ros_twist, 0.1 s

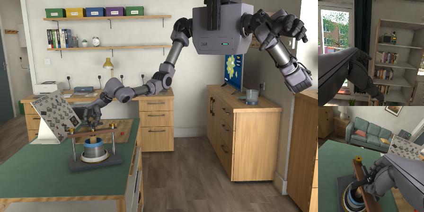R 629 -402 206, 24 2 -97, 24 -97 4, 31, tips 14 23 124, 22 69 126, 5 69 125, -12 43 56, -28 40 51. L 566 430 598, 79 -15 -59, -46 -78 -42, 96, tips 15 12 123, 26 -105 124, 5 -106 125, -16 -106 122, -40 -102 103. Base. Camera 1449 650 607, -77 -59 -24, -60 80 -2

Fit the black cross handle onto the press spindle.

right_twist: {linear: {x: 0.000, y: 0.000, z: 0.000}, angular: {x: 0.03, y: -0.05, z: 0.01}}
right_gripper: {position: 0.019}
right_thumb: {thumb_x: -0.009, thumb_y: -0.101, thumb_z: 0.020}
right_index: {index_x: 0.000, index_y: 0.061, index_z: 0.010}
right_middle: {middle_x: 0.000, middle_y: 0.051, middle_z: 0.010}
right_ring: {ring_x: 0.000, ring_y: 0.000, ring_z: 0.000}
right_little: {little_x: 0.000, little_y: 0.000, little_z: 0.000}
left_twist: {linear: {x: 0.000, y: 0.000, z: 0.000}, angular: {x: 0.00, y: 0.00, z: 0.00}}
left_gripper: {position: 0.096}
left_thumb: {thumb_x: 0.000, thumb_y: 0.000, thumb_z: 0.000}
left_index: {index_x: 0.000, index_y: 0.000, index_z: 0.000}
left_middle: {middle_x: 0.000, middle_y: 0.000, middle_z: 0.000}
left_ring: {ring_x: 0.000, ring_y: 0.000, ring_z: 0.000}
left_little: {little_x: 0.000, little_y: 0.000, little_z: 0.000}
cmd_vel: {linear: {x: 0.000, y: 0.000}, angular: {z: 0.00}}
